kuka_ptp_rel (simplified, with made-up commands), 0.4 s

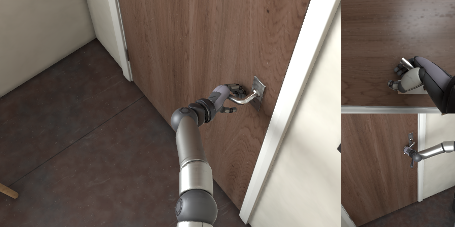R joints 99 1 23 42 70 54 -109, 731 -216 926, 15 -68 -72, 92 -17 35, 27, tips 13 20 104, 18 59 105, 3 59 105, -10 60 102. Torso joints 753. Camera 23 -170 2358, 41 8 -91, 14 -99 -2

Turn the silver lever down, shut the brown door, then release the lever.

PTP_REL {A1 2.23, A2 0.43, A3 1.24, A4 1.56, A5 -3.79, A6 -3.55, A7 15.58}
GRIP(27.0)
